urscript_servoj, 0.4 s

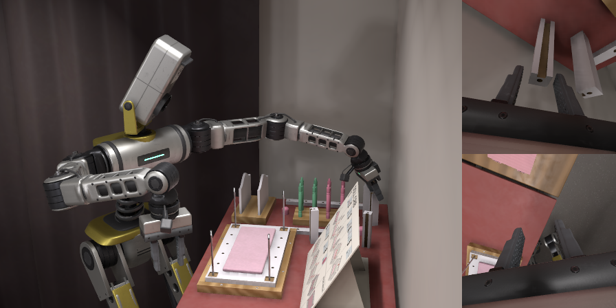R joints 102 37 -87 65 -86 103 -132, 550 -269 276, 0 0 -100, -34 -94 0, 46. L joints 86 77 -98 56 77 -61 -135, 443 706 118, 22 38 -90, -87 50 0, 46. Torso joints 367. Base. Camera 1569 -951 951, -71 62 -32, 66 75 -3
servoj([1.7858, 0.6439, -1.5191, 1.1257, -1.4923, 1.8043, -2.3007]) # right
rq_move(149) # right
servoj([1.5074, 1.3356, -1.7042, 0.9760, 1.3500, -1.0589, -2.3521]) # left
rq_move(149) # left
set_torso([0.367])
set_base([0.000, 0.000, 0.0000])

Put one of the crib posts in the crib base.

servoj([1.7855, 0.6446, -1.5191, 1.1268, -1.4923, 1.8041, -2.3003]) # right
servoj([1.4250, 1.3111, -1.7186, 0.9446, 1.3825, -0.9711, -2.3364]) # left
set_base([0.000, 0.000, 0.0001])
